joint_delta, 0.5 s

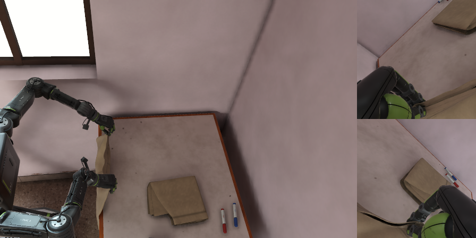R joints 99 20 -111 103 49 -64 91, 525 -4 165, 8 2 -100, 99 15 9, 0, tips 16 39 125, 22 51 126, 8 51 126, -12 47 122, -28 49 110. L joints 74 71 -81 106 60 -48 35, 532 334 166, 10 -2 -100, -98 15 -10, 0, tips 15 -39 125, 22 -51 126, 5 -49 126, -13 -47 122, -28 -49 109. Torso joints 460. Base. Camera 560 -776 1673, 20 61 -77, 98 -17 13

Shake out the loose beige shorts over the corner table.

R455462487340509589425500t505540478i497477488m496486493l500500500 L482395493337515548441500t505460478i497525488m500511494r500499500l500499500 B500500500
